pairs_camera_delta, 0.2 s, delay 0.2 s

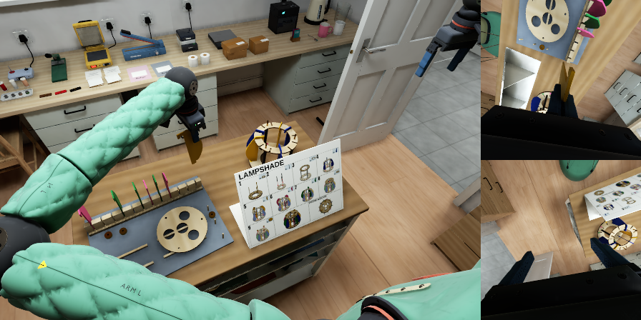R 586 -272 829, -3 65 76, -95 22 -22, 110. L -147 -72 891, 4 61 79, -58 -63 52, 3. Base. Camera 970, 3 -65 -76

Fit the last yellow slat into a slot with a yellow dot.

R: position x=+1 y=+0 z=+0 | L: position x=+115 y=-25 z=+29 rotation rx=+0.0 ry=+19.0 rz=+19.2 grip=-3 | base forward=+0 left=+0 turn_left=+0.0
